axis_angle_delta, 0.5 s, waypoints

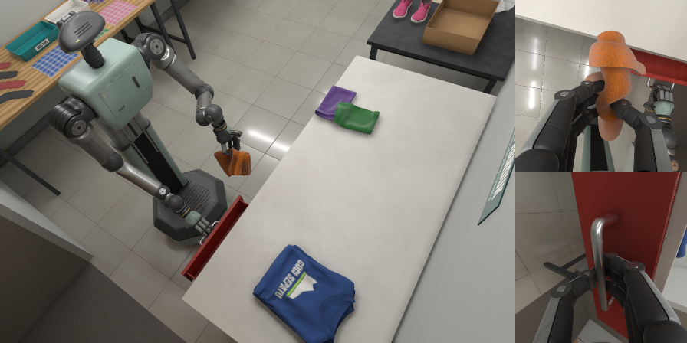R 526 -199 705, 83 -6 -55, 55 -1 83, 0, tips 0 -6 143, 23 -3 144, 0 6 147, -23 0 145. L 504 139 993, 24 -5 -97, 13 -99 9, 11, tips 0 19 144, 23 -2 145, 0 -10 146, -23 -2 146. Base. Camera 1263 -469 2266, -39 38 -84, 83 55 -14

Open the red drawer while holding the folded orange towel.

right position: -11.1 -0.1 0.0; rotation: -0.11 0.36 -0.93 0.2; thumb: 0.0 1.9 -1.1; index: 0.0 -0.5 -0.3; middle: 0.0 -1.5 -0.7; ring: 0.0 -1.0 -0.5
left position: 0.0 0.0 0.1; rotation: 0.07 -0.95 -0.29 0.1; gripper: 0.0; thumb: 0.0 -2.1 -0.9; index: 0.0 1.1 -0.5; middle: 0.0 1.0 -0.4; ring: 0.0 1.1 -0.6
base: 0.0 0.0 0.0
